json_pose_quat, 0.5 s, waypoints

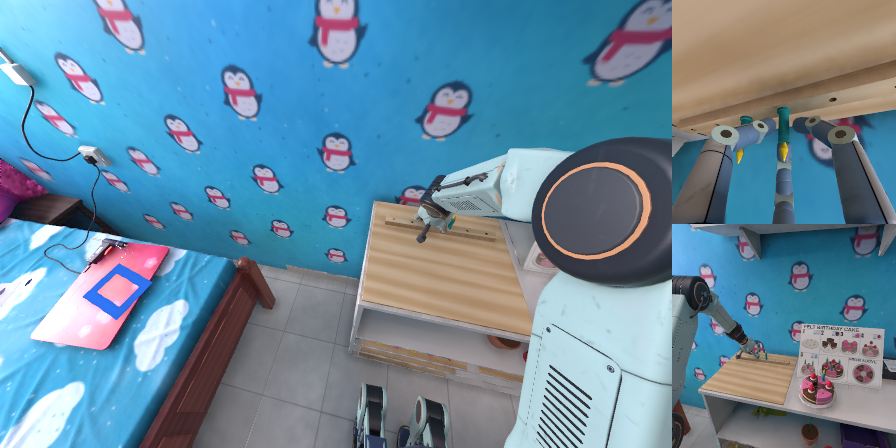R 602 18 63, 53 -22 -82, 71 64 29, 23, tips 0 -19 147, 17 10 147, -17 10 147. Base. Camera 58 226 615, 63 14 -77, 21 -98 0
{"arm": {"position": [0.602, 0.018, 0.063], "rotation": [0.299, 0.425, 0.854, 0.019], "gripper": 0.023, "thumb": [0.000, -0.019, 0.147], "index": [0.017, 0.010, 0.147], "middle": [-0.017, 0.010, 0.147]}, "base": [0.000, 0.000, 0.000]}

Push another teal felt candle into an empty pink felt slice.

{"arm": {"position": [0.602, 0.018, 0.057], "gripper": 0.015, "thumb": [0.000, -0.014, 0.147], "index": [0.013, 0.007, 0.147], "middle": [-0.013, 0.007, 0.147]}}
